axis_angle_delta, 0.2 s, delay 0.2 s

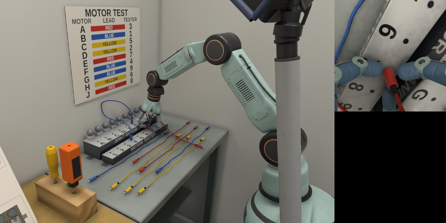R 565 -85 45, 19 1 -98, 98 1 19, 24, tips 0 -19 140, 17 9 132, -19 10 133. Base. Camera -106 853 587, 48 -79 -37, -85 -53 3

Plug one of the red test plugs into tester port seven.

position: 0.1 0.0 0.2; rotation: -0.11 0.99 0.03 3.5; gripper: 2.0; thumb: 0.0 0.1 -0.7; index: -0.2 0.0 0.0; middle: 0.3 0.0 0.0
base: 0.0 0.0 0.0
